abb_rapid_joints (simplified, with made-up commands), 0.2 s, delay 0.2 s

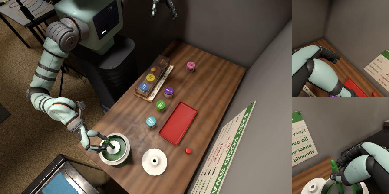R joints -9 53 30 118 62 -64 103, 450 -504 216, 72 42 -55, 51 -86 0, 6, tips 12 30 105, 18 49 106, 3 48 105. L joints 127 47 -75 118 110 -109 -143, 433 -31 452, 57 -64 -51, -57 -76 32, 81, tips 13 10 103, 18 -89 104, 3 -89 105. Torso joints 292. Camera 667 -538 778, -29 43 -86, 86 51 -4
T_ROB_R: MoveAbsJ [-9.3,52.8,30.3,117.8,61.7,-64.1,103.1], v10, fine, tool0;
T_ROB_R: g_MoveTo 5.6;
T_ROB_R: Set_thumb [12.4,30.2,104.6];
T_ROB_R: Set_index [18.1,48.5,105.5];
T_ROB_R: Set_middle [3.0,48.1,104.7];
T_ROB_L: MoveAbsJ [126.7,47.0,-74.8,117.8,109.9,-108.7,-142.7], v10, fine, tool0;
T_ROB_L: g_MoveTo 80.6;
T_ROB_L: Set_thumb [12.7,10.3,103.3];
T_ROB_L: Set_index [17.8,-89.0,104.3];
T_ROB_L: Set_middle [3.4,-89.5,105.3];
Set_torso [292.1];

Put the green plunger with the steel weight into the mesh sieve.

T_ROB_R: MoveAbsJ [-10.2,48.2,27.5,115.9,57.1,-58.8,98.4], v100, fine, tool0;
T_ROB_R: g_MoveTo 0.0;
T_ROB_R: Set_thumb [16.2,46.7,98.3];
T_ROB_R: Set_index [17.0,36.4,100.5];
T_ROB_R: Set_middle [3.8,42.8,102.3];
T_ROB_L: MoveAbsJ [126.7,47.1,-74.8,118.0,109.9,-108.7,-142.7], v10, fine, tool0;
